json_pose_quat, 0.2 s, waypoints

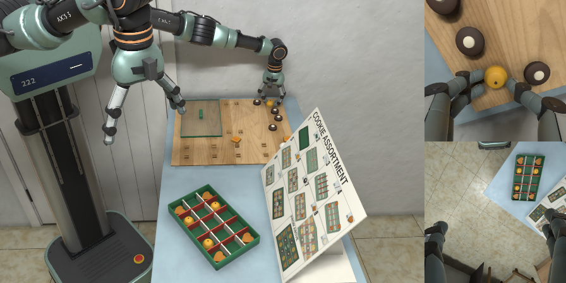R 623 -10 1347, 0 0 -100, 0 100 0, 126, tips 0 -75 146, 12 74 147, -12 74 147. L 272 792 876, 0 0 -100, -90 -44 0, 28, tips 0 23 146, 12 -22 147, -12 -22 146. Base. Camera 1119 -285 1741, -59 51 -63, 66 75 0
{"right": {"position": [0.623, -0.010, 1.347], "rotation": [0.002, 0.000, -1.000, 0.001], "gripper": 0.126, "thumb": [0.000, -0.075, 0.146], "index": [0.012, 0.074, 0.147], "middle": [-0.012, 0.074, 0.147]}, "left": {"position": [0.272, 0.792, 0.876], "rotation": [0.002, 0.849, -0.528, 0.000], "gripper": 0.028, "thumb": [0.000, 0.023, 0.146], "index": [0.012, -0.022, 0.147], "middle": [-0.012, -0.022, 0.146]}, "base": [0.000, 0.000, 0.000]}

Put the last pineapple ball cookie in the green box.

{"right": {"rotation": [0.001, 0.000, -1.000, 0.001]}, "left": {"position": [0.272, 0.793, 0.876], "gripper": 0.012, "thumb": [0.000, 0.019, 0.144], "index": [0.012, -0.019, 0.146], "middle": [-0.012, -0.020, 0.145]}}
